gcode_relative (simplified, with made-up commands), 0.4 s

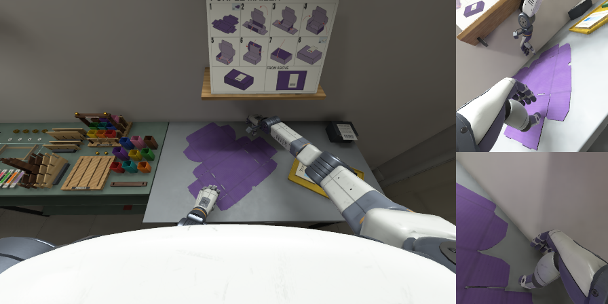R 733 -137 856, 20 8 -98, 92 34 21, 70, tips 15 4 125, 21 90 126, 4 89 125, -12 90 122, -28 92 108. L 313 58 853, 29 -10 -95, -90 31 -31, 26, tips 16 -28 124, 21 -67 125, 4 -70 125, -12 -72 122, -28 -74 109. Base. Head 0 57. Camera 120 0 1547, 54 0 -84, 0 -100 0

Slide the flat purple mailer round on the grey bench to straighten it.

T1 G91 G1 X-1.3 Y0.2 Z-24.4 A0.0 B0.0 C0.0 S70.8
T2 G91 G1 X-0.3 Y1.8 Z-17.9 A0.0 B0.0 C0.0 S32.9
T2 M100 (thumb) -0.6 9.2 2.4
T2 M100 (index) 0.0 -6.0 0.8
T2 M100 (middle) 0.0 -2.8 1.0
